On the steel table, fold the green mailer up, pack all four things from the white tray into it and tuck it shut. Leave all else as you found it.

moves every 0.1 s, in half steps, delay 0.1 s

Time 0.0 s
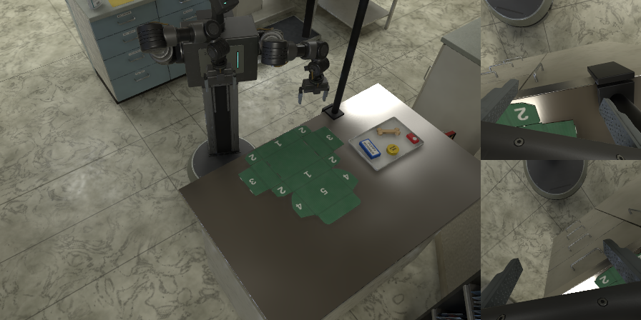C553 R476804576500600500599500515110e414725562 L585837588500600500599500514110e532745565

hold
B501500498
B505500491
B511500482
B516500473
B521499465
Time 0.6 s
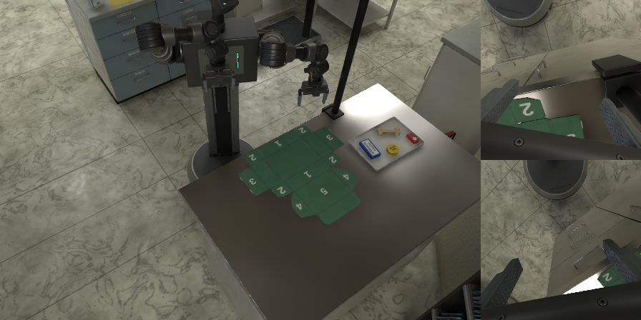C553 R474804574500600500599500511110e412725561 L583836582499600499599501511110e530745562

L497500494 B525499456
R496500498 B530499449
B534498443
L498500498 B538498436
B541497431
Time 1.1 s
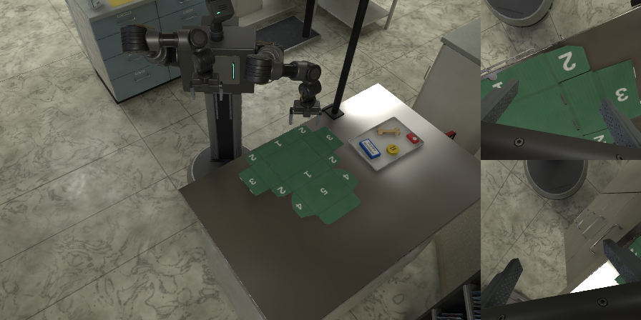C553 R459804559500600500600500493110e398725558 L568836547499600500600501493110e514745539

B544497426
B546497422
L496498500 B548496421
B549496418
B550496417
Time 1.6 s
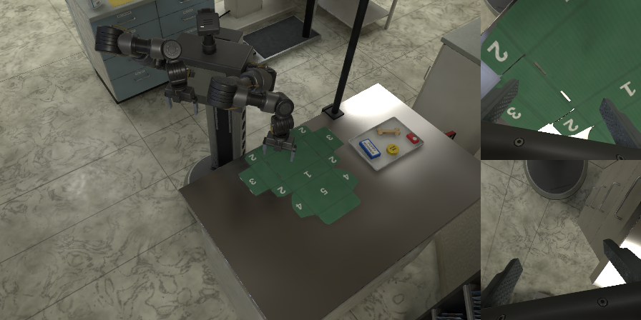C553 R433804542500600500594500465110e374725558 L534837499499600500594501465110e481745508

B549496418
B549496418
B548496420
B547496422
R498500502 B544496427
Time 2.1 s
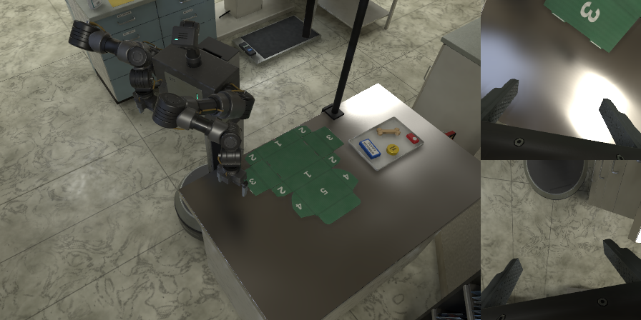C553 R400804532500600500579500438110e349725566 L483837462500600500578501438110e435745486

B541497433
B538497439
B535497442
B530498449
B525498460
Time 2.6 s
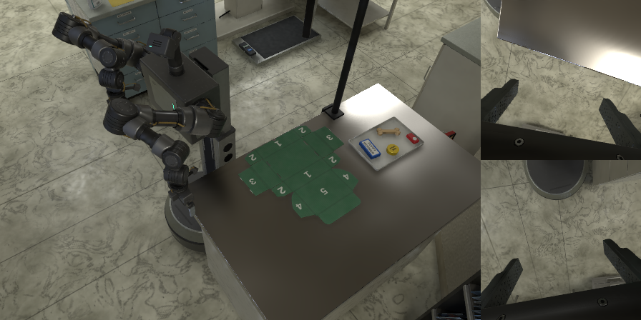C553 R373804533500600500561500421110e331725578 L437837444500600501561501421110e394745479

L504500502 B521498467
B516499473
R504498500 B510499482
B505499490
R506498499 L506498501
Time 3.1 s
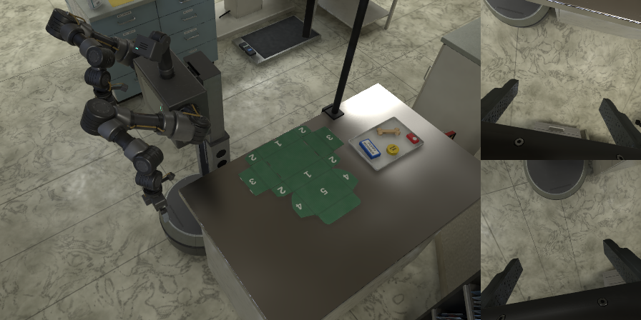C553 R361804534500600500553500415110e324725584 L417837439500600500553500415110e375745479

hold
hold
hold
hold
hold
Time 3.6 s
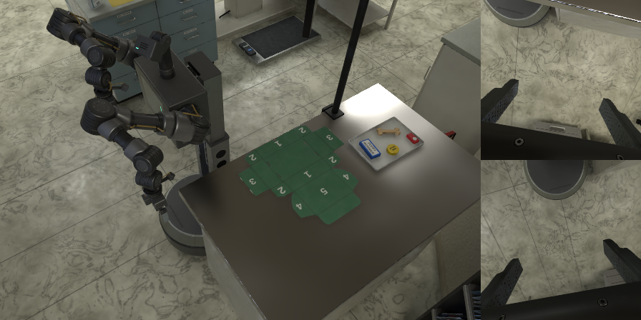C553 R362804534500600500553500415110e324725585 L417836440500600500553500415110e375745479

hold
L502500500
hold
hold
R487496491498534500500e503494508 L515486506511504491490 B500500500
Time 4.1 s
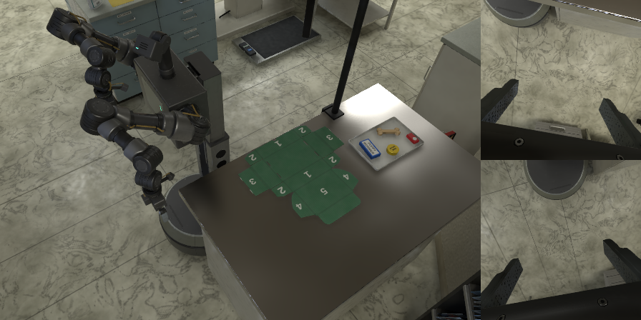C553 R362804534500600500553500415110e324725585 L417836439500600500553500415110e374745479

R474490483494570503500e510484517 L536470514522508481500
R465488480492586503500e508486517 L561446519532510468500
R467486480492586503497 L579426521541510459500
R465488480492588503500e505494505 L593404521545508450500
R465488478492588503500e515484508 L595392519546504448500
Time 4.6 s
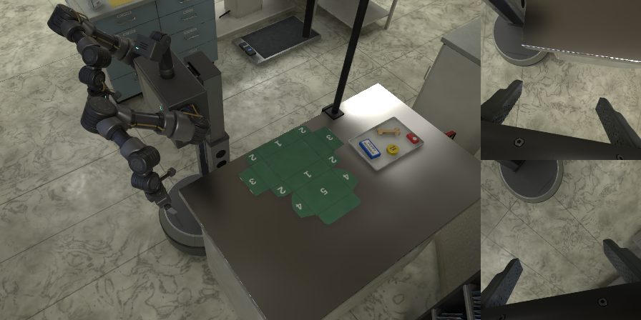C553 R355802530497600496495496400108e325723587 L430824444524594524548510413100e376743478

R465488478492588501500e515486506 L593382517546498444500
R465488480490588501500 L588374516546494442500
R465488480490588501500e514490500 L577366517545488440500
R463488480490588501500e518486500 L560362517543482439500
R467488480490584501500e514490496 L536372514537478439500
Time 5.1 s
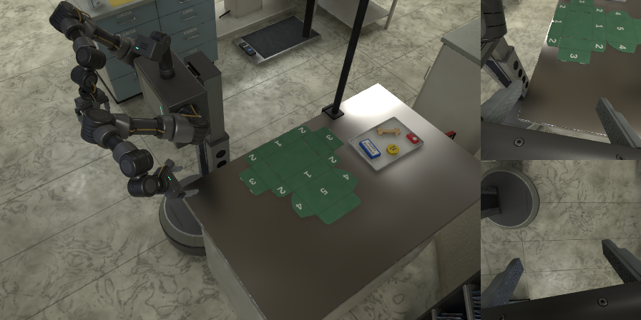C553 R346799525492599493427489433107e328720588 L451793448559558557559518421100e374750473

R470490481490578501497e507496493 L517386510533478440500
R470490481490576501500e509496493 L495398507527478438500
R468490482488580499500e516490496 L472408505522482433500
R470488481486582500500e520488496 L450418504518484429500
R468486482486586500500e513494492 L430422506516484428500
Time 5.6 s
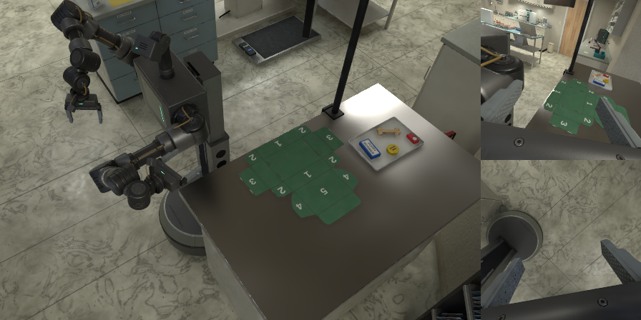C553 R338796520486599492401486498104e331718587 L452766450564509576577498436100e373798453

R468486482484586500500e511498487 L417428510510482432500
R465488480484588500500e517494488 L403434515506480435500
R466488482484586500497e516496486 L399444518503476439500
R466488482484586500500e518496482 L400450520499470444500
R466488482482586500496e520496480 L400456520496462448500
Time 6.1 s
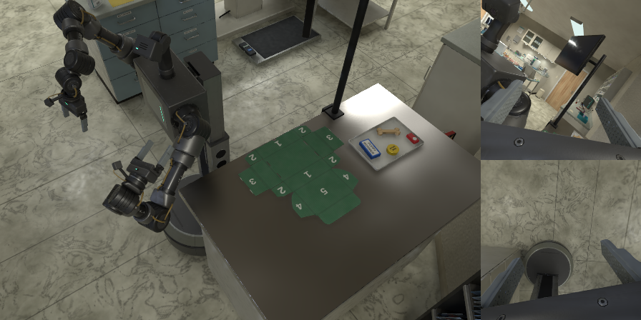C553 R329793515480598491428491568103e335717584 L429750453545474586575458449100e413833429

R466488482482586502500e526494479 L401462518493456455500
R474490487486568502500e526494483 L398476510491450459500
R487494493494536501500 L387492499490446463500
R496498500498510500500 L377512482490444467500
R498500502 L369532469488444469500
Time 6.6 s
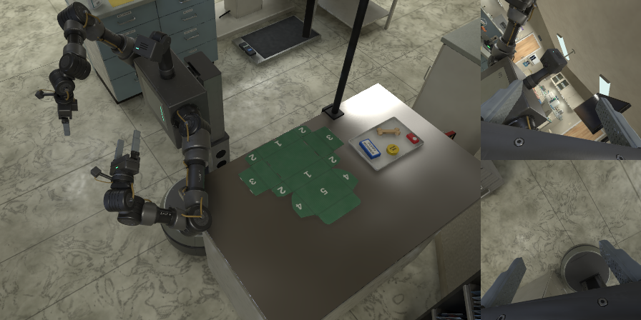C553 R323791511475597494474500596100e340716580 L403744456499473596568429481100e456811413

L366552457485446472500
L372566453481450474500
L382570453477456475500
L391568462471464475500
L398564472463470474500
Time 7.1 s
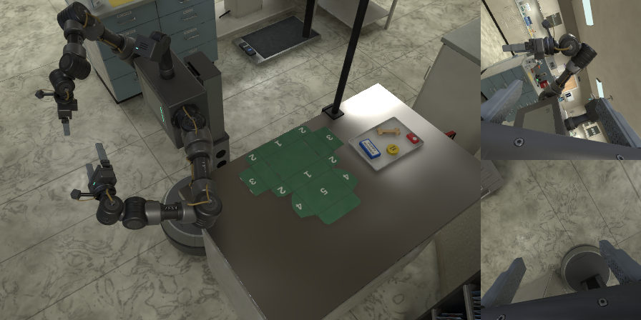C553 R323791511475597493473500596100e340716580 L372758445457492590551416517100e467791412

L407558479457474473500
L419558477448474468500
L436560469439472463500
L453560461435470459500
L473556455435472459500
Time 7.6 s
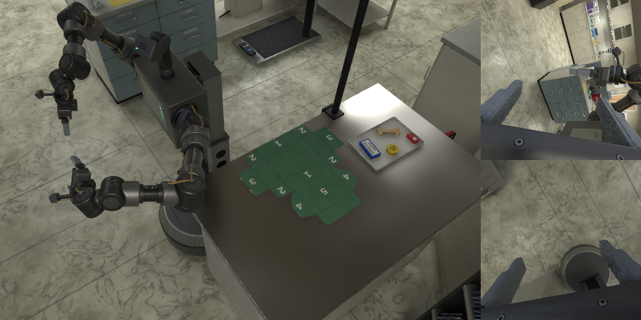C553 R323791511475597493473500596100e340716580 L352773438443539572521422559100e456767415

L486554451432474456500
L494548450432474456500
L497544456432476456500
L498540464432480456500e425404577
L497536474437486459500
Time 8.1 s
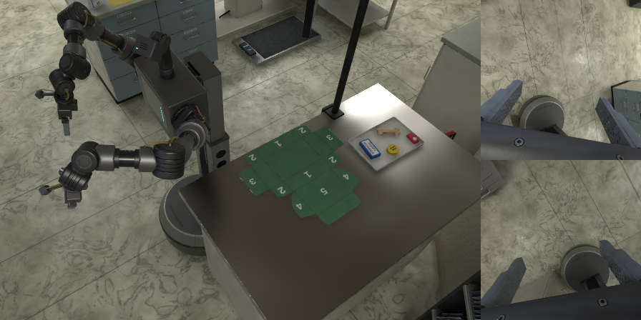C553 R323791512475597493473500596100e340716580 L349785427456586525483464592100e442740427

L492528485448490466500
L493520493463494478500
hold
L502502498494500497500
hold
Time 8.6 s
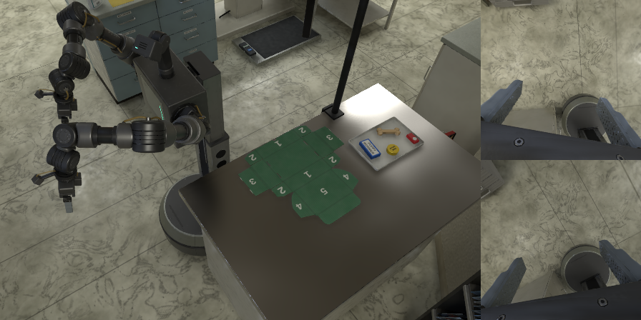C553 R323791512475597493473500596100e340716580 L348791425475597493473500596100e428728441

L502500500500500500500
hold
R498506502e500506502 L496506502e498506502
R500518502e500518502 L498518500e498518502
R500532500e500532500 L500532498e498532502
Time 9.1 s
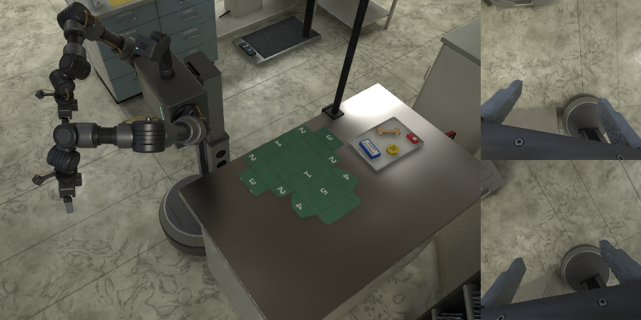C553 R323792512475597493473500596100e340716580 L348792425475597493473500596100e427728441

R500544500e498542500 L502544498e500542500
R500554500e496548498 L500554500e500548496
R500554500e496548498 L500554502e500550496
R500550500e498546498 L498550502e500548496
R500542500e500544500 L500542500e500544500
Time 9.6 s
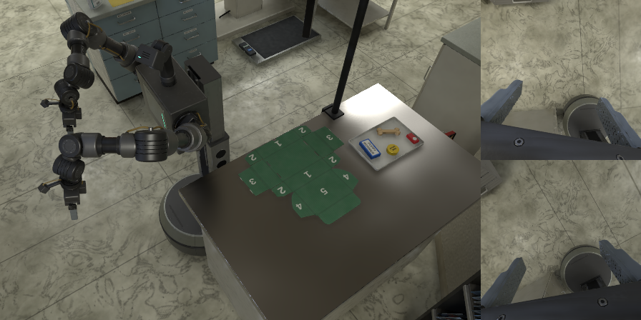C553 R323804512475597493473500596100e339726580 L348804425475597493473500596100e427738441

R500540502e500542500 L502540500e500542502
R500542500e500544500 L502542500e500542502
R500544500e500544500 L500544502e498544500
R500542500e500544500 L498542500e498544500
R500542502e502542502 L500542500e498544500
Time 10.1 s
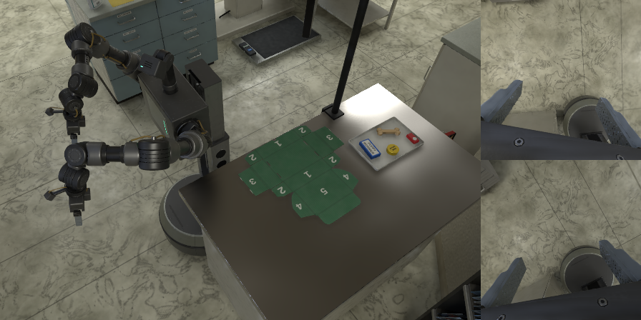C553 R323815512475597493473500596100e339738580 L348815425475597493473500596100e427749441

R500544502e500544502 L500544500e500544500
R500542500e500544500 L500542502e500544500
R500542500e500544500 L500542500e500544500
R500544500e502544500 L500544500e498544500
R500538500e504540502 L500538500e498540504
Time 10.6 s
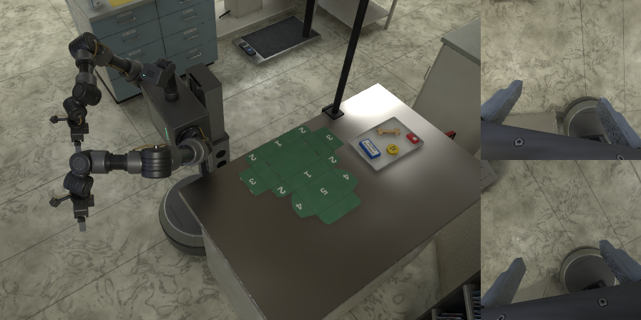C553 R323826512475597493473500596100e339749580 L348826425475597493473500596100e427761441

R500524500e506532501 L500524502e499530506
Re504518502 Le499516506
hold
hold
hold
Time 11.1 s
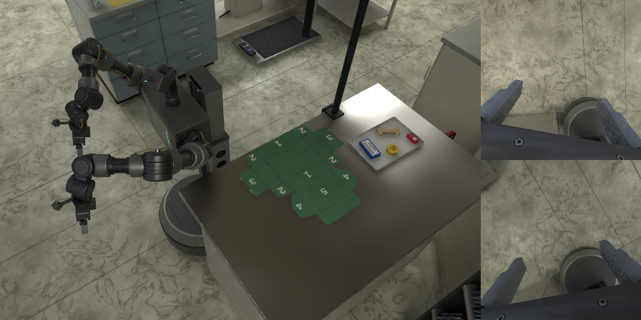C553 R323830512475597493473500596100e340755580 L348830425475597493473500596100e427767442

hold
R500502500
B500500501
B500500505
B500500512
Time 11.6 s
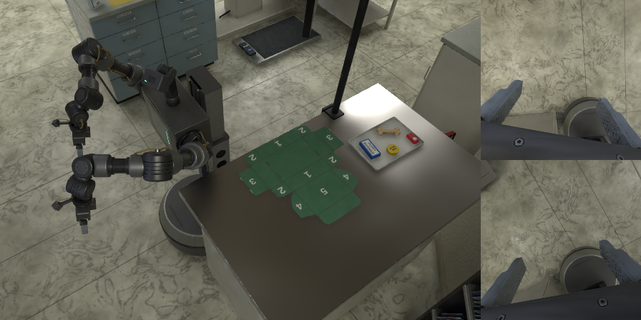C553 R323830511475597493473500596100e340755580 L348830425475597493473500596100e427767442

B500500519
B500500524
R504500498 L504500498 B500500529
B500500535
B500500541
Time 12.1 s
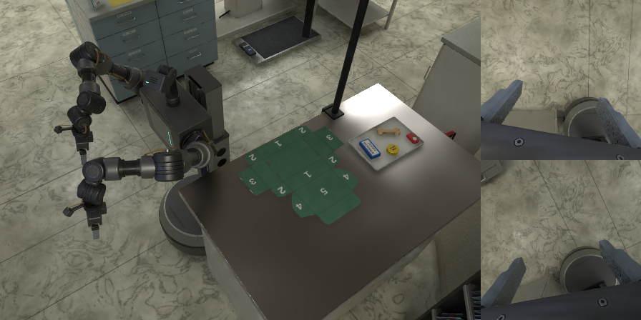C553 R328830503476597491465500594100e340755573 L361830418476597491465500594100e437767441

L502500500 B500500547
B500500552
B500500556
L502500500 B500500561
B500500565
